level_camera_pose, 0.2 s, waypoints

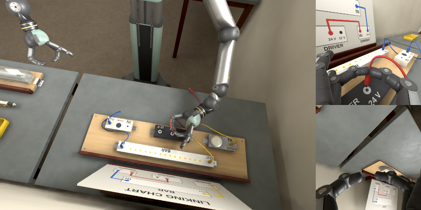R -463 659 540, 24 84 -49, 82 10 57, 22, tips 0 -21 129, 23 103 129, 0 19 131, -23 103 129. L 118 765 255, -81 14 -57, -58 -2 81, 0, tips 0 11 129, 23 -77 145, 0 -6 132, -23 -77 145. Base. Camera 1722, 6 89 46, 100 -6 0
R384665385524584451582510557022t500500500i500500500m500500500r500500500 L529691314419514443442498581000t500500500i500500500m500500500r500500500 B500500500

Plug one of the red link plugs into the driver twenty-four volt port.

R384665385524584451582510557023 L529688317419515443442500582000t500489493m500518487
